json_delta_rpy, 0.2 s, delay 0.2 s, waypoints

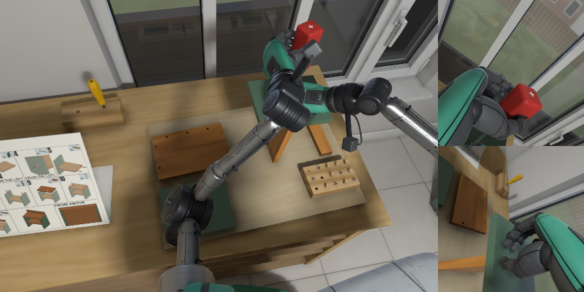R 561 48 249, 36 14 -92, 7 98 18, 14, tips 15 33 125, 24 62 125, 6 62 125, -10 40 66, -21 39 59. L 612 57 432, 73 -62 -28, -65 -76 -2, 38, tips 17 -20 125, 22 -72 126, 3 -73 125, -14 -74 122, -27 -69 109. Base. Camera 82 187 880, 50 4 -87, 10 -99 1

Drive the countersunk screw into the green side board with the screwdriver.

{"right": {"position": {"x": 1.0, "y": 0.7, "z": -4.5}, "rotation": {"roll": 0.0, "pitch": 0.3, "yaw": 0.0}, "grip": 0.19, "thumb": {"thumb_x": 2.9, "thumb_y": -3.0, "thumb_z": 1.0}, "middle": {"middle_x": 0.2, "middle_y": 0.4, "middle_z": 0.5}, "ring": {"ring_x": 0.1, "ring_y": 0.0, "ring_z": -0.7}, "little": {"little_x": 0.4, "little_y": 0.0, "little_z": 0.9}}, "left": {"position": {"x": 0.6, "y": 0.4, "z": -0.1}, "rotation": {"roll": -0.3, "pitch": -0.6, "yaw": 0.0}, "grip": 0.23, "thumb": {"thumb_x": 1.0, "thumb_y": -16.1, "thumb_z": -3.0}, "index": {"index_x": -0.3, "index_y": 8.5, "index_z": -2.1}, "middle": {"middle_x": 0.1, "middle_y": 4.1, "middle_z": -1.0}, "ring": {"ring_x": 0.3, "ring_y": 1.0, "ring_z": -0.5}, "little": {"little_x": 0.0, "little_y": 0.2, "little_z": 0.0}}, "base": {"forward": 0.4, "left": 0.0, "turn_left": 0.0}}
